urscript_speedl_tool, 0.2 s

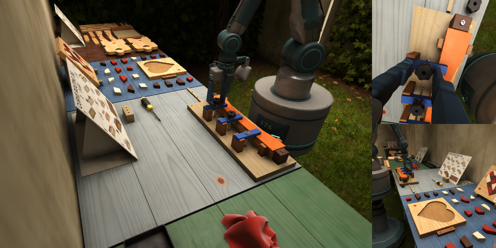R 167 489 881, 0 100 0, 93 0 37, 45. Base. Camera 597, 2 58 82, 100 -3 0

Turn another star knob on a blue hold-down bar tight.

speedl(in_tool([0.044, -0.012, -0.002, 0.00, -0.02, -2.24]), a=5)
rq_move(127)
set_base([0.000, 0.000, 0.00])
